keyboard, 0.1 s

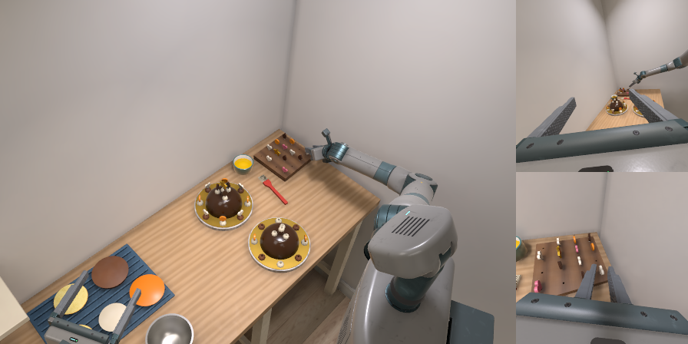R 298 1378 1356, -29 65 71, 93 0 37, 27. L -312 1005 502, 27 7 96, 96 8 -28, 128. Base. Camera 2342, 3 75 66, 100 -5 0

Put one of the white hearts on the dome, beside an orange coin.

R> a3 f6 w4
